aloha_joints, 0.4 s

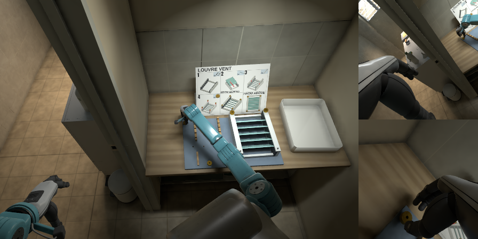R joints 53 27 -11 58 11 -69 27, 651 -458 58, 0 0 -100, 85 -53 0, 34, tips 15 22 124, 21 72 125, 4 71 125. L joints 125 37 -47 81 96 -115 19, 434 217 578, 0 0 -100, -82 57 0, 96, tips 15 12 123, 21 -106 124, 4 -106 125. Torso joints 295. Base. Camera 73 108 1216, 43 -38 -82, -71 -70 -4
[2.186, 0.642, -0.821, 1.406, 1.667, -2.007, 0.323, 1.00, 0.015, 0.012, 0.123, 0.021, -0.106, 0.124, 0.004, -0.106, 0.125, 0.923, 0.472, -0.184, 1.007, 0.187, -1.198, 0.476, 0.35, 0.015, 0.022, 0.124, 0.021, 0.072, 0.125, 0.004, 0.071, 0.125, 0.295, 0.000, 0.000, 0.000]

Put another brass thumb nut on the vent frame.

[2.186, 0.642, -0.821, 1.406, 1.667, -2.007, 0.323, 1.00, 0.015, 0.012, 0.123, 0.021, -0.106, 0.124, 0.004, -0.106, 0.125, 0.916, 0.467, -0.185, 0.996, 0.183, -1.178, 0.480, 0.35, 0.015, 0.022, 0.124, 0.022, 0.071, 0.125, 0.003, 0.071, 0.125, 0.295, 0.000, 0.000, 0.000]
